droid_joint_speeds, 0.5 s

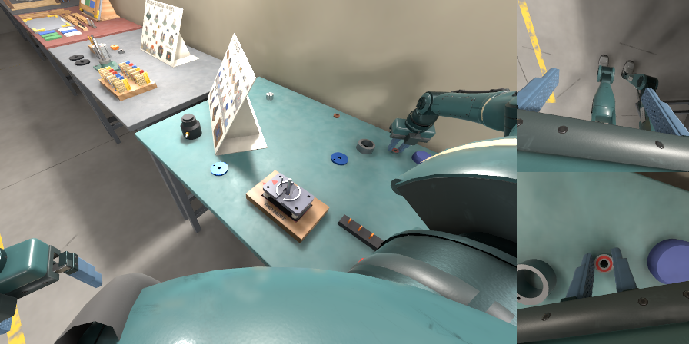R joints 73 81 -108 47 111 -49 6, 347 -753 20, 17 -18 -97, -69 -72 1, 24. L joints 103 58 -107 135 -89 81 -104, 318 200 154, -1 0 -100, 0 -100 0, 110. Torso joints 460. Base. Head -30 48. Camera 98 -40 526, 58 -33 -74, -50 -87 0

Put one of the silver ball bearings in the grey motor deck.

[0.22, 0.39, 0.17, 0.85, -0.58, -0.18, 0.25, 1.00, 0.00, 0.00, 0.00, 0.00, 0.00, 0.00, 0.00, 0.00, 0.000, 0.000, 0.000, 0.000, 0.00, 0.00]
